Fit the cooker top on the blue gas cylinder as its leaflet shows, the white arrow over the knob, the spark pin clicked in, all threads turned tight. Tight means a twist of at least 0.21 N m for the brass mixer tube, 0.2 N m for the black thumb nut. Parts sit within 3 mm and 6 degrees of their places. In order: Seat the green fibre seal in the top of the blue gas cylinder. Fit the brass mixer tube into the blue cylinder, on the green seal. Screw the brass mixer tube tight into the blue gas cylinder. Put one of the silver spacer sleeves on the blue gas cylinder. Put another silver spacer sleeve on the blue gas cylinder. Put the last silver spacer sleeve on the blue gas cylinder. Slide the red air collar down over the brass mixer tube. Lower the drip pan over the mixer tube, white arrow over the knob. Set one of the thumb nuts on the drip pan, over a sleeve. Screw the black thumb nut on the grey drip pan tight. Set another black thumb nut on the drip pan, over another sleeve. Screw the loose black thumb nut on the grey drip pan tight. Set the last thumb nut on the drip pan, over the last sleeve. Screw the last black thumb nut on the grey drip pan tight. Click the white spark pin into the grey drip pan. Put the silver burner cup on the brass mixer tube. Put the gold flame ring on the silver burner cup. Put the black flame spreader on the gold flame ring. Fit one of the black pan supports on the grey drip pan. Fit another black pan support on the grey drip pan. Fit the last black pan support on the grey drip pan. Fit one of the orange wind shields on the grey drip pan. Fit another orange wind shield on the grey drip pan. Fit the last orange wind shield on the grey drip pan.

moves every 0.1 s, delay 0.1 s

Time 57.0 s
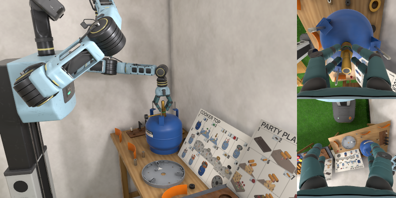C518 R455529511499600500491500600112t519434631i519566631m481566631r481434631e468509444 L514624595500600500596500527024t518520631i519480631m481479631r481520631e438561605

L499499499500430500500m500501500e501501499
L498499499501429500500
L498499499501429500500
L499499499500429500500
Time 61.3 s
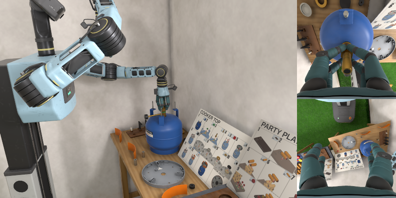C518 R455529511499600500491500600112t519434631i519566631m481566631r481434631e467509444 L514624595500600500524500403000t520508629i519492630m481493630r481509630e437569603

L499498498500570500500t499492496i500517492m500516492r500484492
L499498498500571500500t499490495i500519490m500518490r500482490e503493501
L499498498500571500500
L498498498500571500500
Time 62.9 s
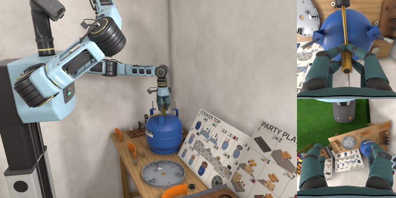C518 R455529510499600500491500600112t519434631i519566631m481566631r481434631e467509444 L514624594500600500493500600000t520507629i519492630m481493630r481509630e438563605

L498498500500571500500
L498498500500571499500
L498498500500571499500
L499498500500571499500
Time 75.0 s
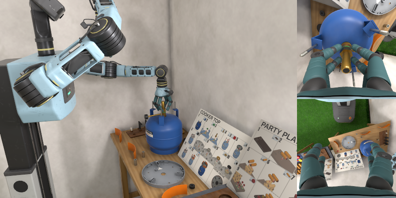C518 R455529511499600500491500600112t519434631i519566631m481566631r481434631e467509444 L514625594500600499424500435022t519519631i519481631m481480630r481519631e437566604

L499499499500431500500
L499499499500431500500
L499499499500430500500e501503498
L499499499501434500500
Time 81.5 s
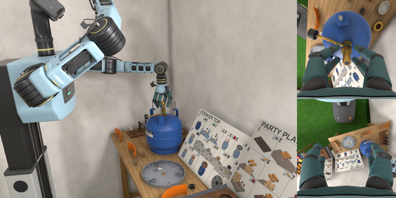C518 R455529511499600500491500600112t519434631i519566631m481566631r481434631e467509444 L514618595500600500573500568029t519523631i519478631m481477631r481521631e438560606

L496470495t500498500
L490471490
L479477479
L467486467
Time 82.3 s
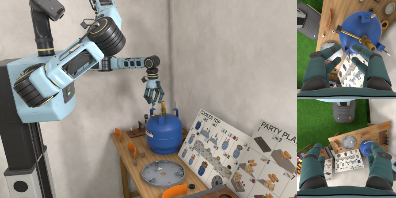C518 R455529510499600500491500600112t519434631i519566631m481566631r481434631e467509444 L500609579501600501573499568026t519521631i519479631m481479631r481521631e431557611

L449533447499509501500
L451540449499512501500
L455548453499514501500
L460555458499515501500
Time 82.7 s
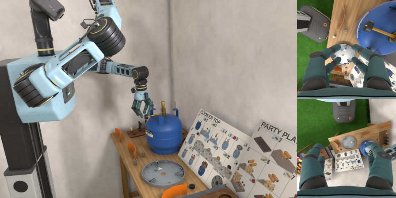C518 R455529510499600500491500600112t519434631i519566631m481566631r481434631e467509444 L482623560500600501581499559026t519521631i519479631m481479631r481521631e427562612

L466562465499515501500
L473567473499515500500
L481570481499515500500
L487569487499514500500
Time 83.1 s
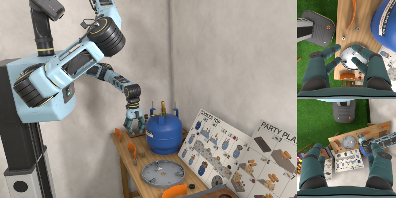C518 R455529511499600500491500600112t519434631i519566631m481566631r481434631e467509444 L473644549500600500590500544026t519521631i519479631m481479631r481521631e428571608

L492562493500511500500
L496553496500508499500
L498540499500505499500
L499528500500503499500
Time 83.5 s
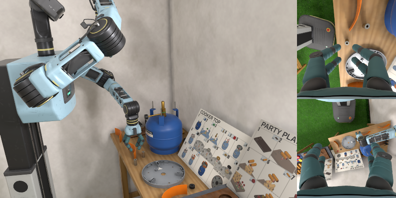C518 R455529511499600500491500600112t519434631i519566631m481566631r481434631e467509444 L472663548499600500594500534026t519521631i519479631m481479631r481521631e429579603

L499516500
hold
hold
hold
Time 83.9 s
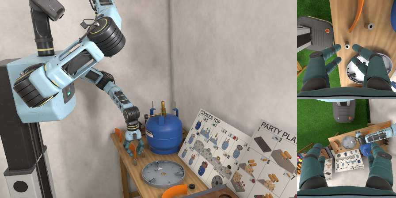C518 R455529511499600500491500600112t519434631i519566631m481566631r481434631e467509444 L472667548500600500594500533026t519521631i519479631m481479631r481521631e429580602

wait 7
L499503502
L498507504
L497512507
L497515509500501500500
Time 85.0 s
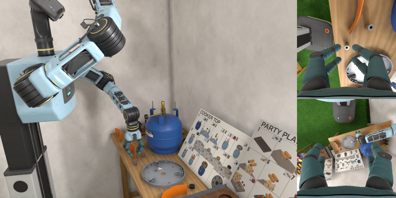C518 R455529511499600500491500600112t519434631i519566631m481566631r481434631e467509444 L471669549500600500594500533026t519521631i519479631m481479631r481521631e428581602

L497517510
L497518508
L498517505
L498515502
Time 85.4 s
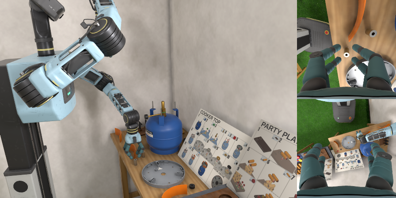C518 R455529511499600500491500600112t519434631i519566631m481566631r481434631e467509444 L471675552500600500595500532026t519521631i519479631m481479631r481521631e427581602

L499513500
L499512500
L499509499
hold
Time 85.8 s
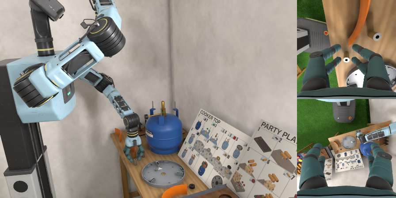C518 R455529510499600500491500600112t519434631i519566631m481566631r481434631e467509444 L471680552500600500595500532026t519521631i519479631m481479631r481521631e428584600

L499502499
hold
hold
hold
hold
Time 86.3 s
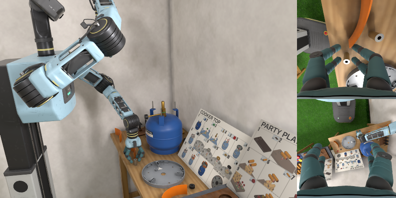C518 R455529511499600500491500600112t519434631i519566631m481566631r481434631e467509444 L470680552500600500595500532026t519521631i519479631m481479631r481521631e428584600

hold
Lm500505500r500495500
Lm500509497r500491497
Lm500509497r500491497
Lm500509497r500491497
Lm500509496r500491496
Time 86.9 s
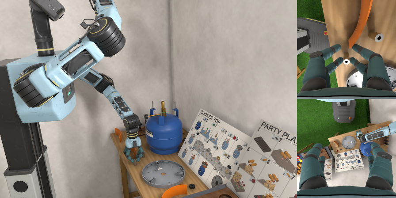C518 R455529511499600500491500600112t519434631i519566631m481566631r481434631e467509444 L470680552500600500595500532026t519521631i519479631m481485629r481515629e428584600

hold
hold
Lm500508497r500492497
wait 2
L500495499
L500490499
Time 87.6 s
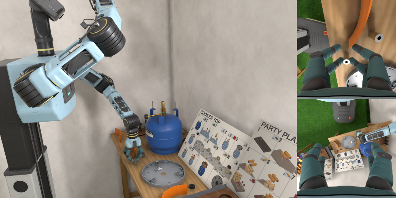C518 R455529511499600500491500600112t519434631i519566631m481566631r481434631e467509444 L470680552500600500595500532026t519521631i519479631m481486629r481514629e428584600

L500480499
L499470499e501485511
L499457500
L500445500
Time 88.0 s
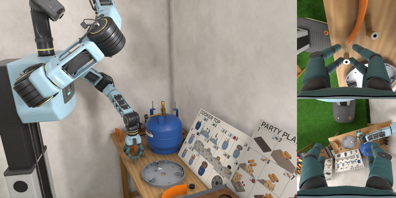C518 R455529511499600500491500600112t519434631i519566631m481566631r481434631e467509444 L471675552500600500595500532026t519521631i519479631m481486629r481514629e427582602

L504433502
L508425505
L514422509
L520423513
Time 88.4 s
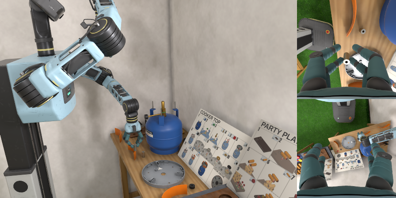C518 R455529511499600500491500600112t519434631i519566631m481566631r481434631e467509444 L472652553501600500595499532026t519521631i519479631m481486629r481514629e426570609

L528426518500497501500
L534430522500493501500
L542435527500484501500
L546441530500476500500
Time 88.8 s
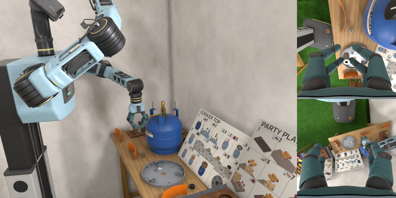C518 R455529511499600500491500600112t519434631i519566631m481566631r481434631e467509444 L481628560500600500593500536026t519521631i519479631m481486629r481514629e427562612

L549446532500470500500
L548451531500469500500
L543458528500472500500e521486490
L537466523500478500500
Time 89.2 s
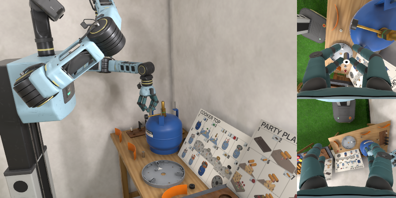C518 R455529511499600500491500600112t519434631i519566631m481566631r481434631e467509444 L495613570500600500580500561026t519521631i519479631m481486629r481514629e431559611

L527478518501485499500
L519488512501491499500
L510496507501495499500
hold
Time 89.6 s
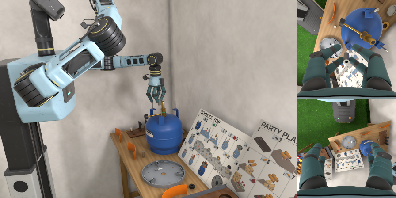C518 R455529511499600500491500600112t519434631i519566631m481566631r481434631e467509444 L506604578500600499565501576026t519521631i519479631m481486629r481514629e436555608

hold
L499499499
hold
hold
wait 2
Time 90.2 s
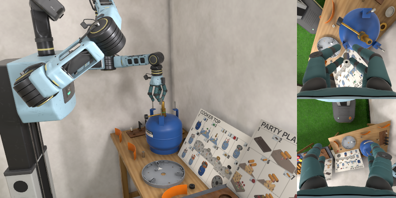C518 R455529511499600500491500600112t519434631i519566631m481566631r481434631e467509444 L507604578500600500564500577026t519521631i519479631m481486629r481514629e436555608

hold
L499504499
L500508498
L500512498501500500500
L500512498
L499510498
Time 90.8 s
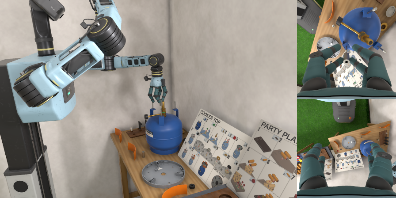C518 R455529511499600500491500600112t519434631i519566631m481566631r481434631e468509444 L507607578500600500564500577026t519521631i519479631m481486629r481514629e437557608

L499508498
L499507499
L499507499
hold
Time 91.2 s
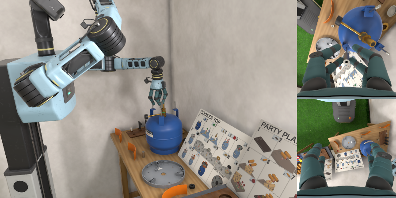C518 R455529511499600500491500600112t519434631i519566631m481566631r481434631e468509444 L507609578500600501564500577026t519521631i519479631m481486629r481514629e437557607

hold
hold
hold
L499503499
L499508499
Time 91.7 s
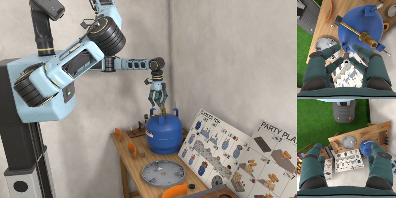C518 R455529511499600500491500600112t519434631i519566631m481566631r481434631e468509444 L507611578500600501564499577026t519521631i519479631m481486629r481514629e437558607

L499513499
L499516499
L499518499
L499519499
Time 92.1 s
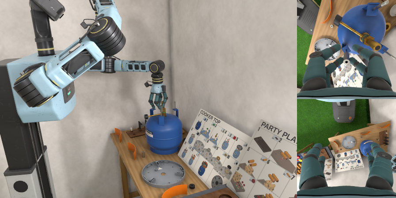C518 R455529511499600500491500600112t519434631i519566631m481566631r481434631e468509444 L507616578500600501564500577026t519521631i519479631m481486629r481514629e437560607

L499517499
L498514499
L498509499
L499505499
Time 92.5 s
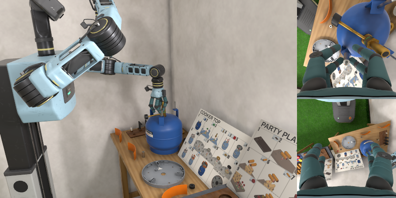C518 R455529511499600500491500600112t519434631i519566631m481566631r481434631e468509444 L507621578500600501564500577026t519521631i519479631m481486629r481514629e436561606

L499502499
hold
hold
Lm500495500r500505500
Lm500496499r500504499
